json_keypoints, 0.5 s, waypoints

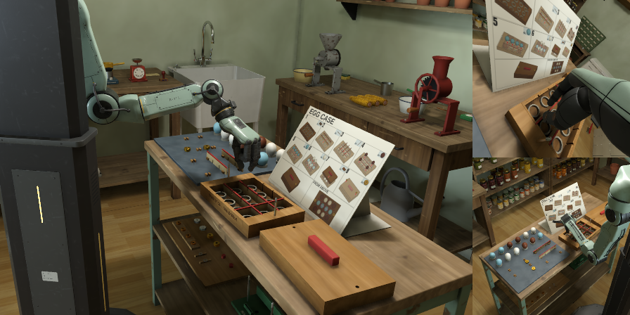R 151 -532 103, -5 -4 -100, -53 -85 6, 5, tips 19 39 148, 21 74 150, 8 52 90, -14 48 79. Base. Camera -1223 -587 674, 93 6 -37, 8 -100 4
{"arm": {"points": [156.7, -527.4, 222.9, 157.2, -521.2, 102.4, 143.9, -542.6, 103.9], "thumb": [19.4, 38.7, 148.1], "index": [21.3, 73.9, 150.0], "middle": [8.1, 52.3, 89.6], "ring": [-13.7, 48.3, 79.5]}, "base": [0.0, 0.0, 0.000]}

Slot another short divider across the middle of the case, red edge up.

{"arm": {"points": [285.1, -452.6, 222.6, 283.3, -442.1, 102.4, 284.2, -467.1, 102.8], "thumb": [19.3, 38.8, 148.1], "index": [21.1, 74.2, 150.0], "middle": [8.1, 53.0, 89.3], "ring": [-13.7, 48.3, 79.6]}, "base": [0.2, 0.0, 0.000]}
